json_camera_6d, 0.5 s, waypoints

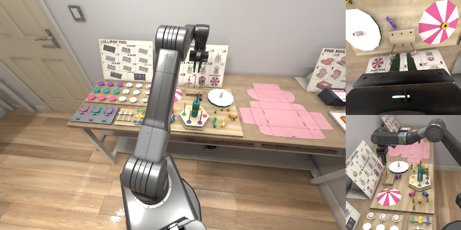R 156 -294 883, 0 64 77, -99 -10 8, 18. Camera 685, 0 -64 -77
{"arm": {"position": [0.156, -0.294, 0.883], "rotation": [-0.130, 0.760, -0.636, -0.992, -0.100, 0.082], "gripper": 0.018}}

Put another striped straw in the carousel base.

{"arm": {"position": [0.159, -0.294, 0.893], "rotation": [-0.130, 0.764, -0.632, -0.992, -0.100, 0.083], "gripper": 0.018}}
